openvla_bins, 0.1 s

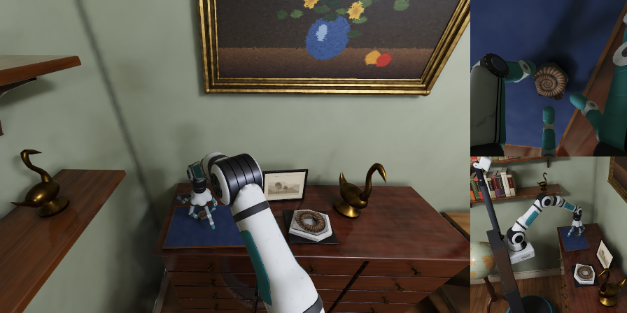R -160 271 958, 0 83 56, 66 -42 62, 63, tips 0 -39 146, 113 -36 129, 23 32 146, -23 32 147, -112 -36 129. Base. Camera 813, 0 -83 -57

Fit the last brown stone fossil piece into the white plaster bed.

128 131 131 128 128 128 101 128 128 128 128 128 128 128 128 128 128 128 128 128 128 128 128 128 128
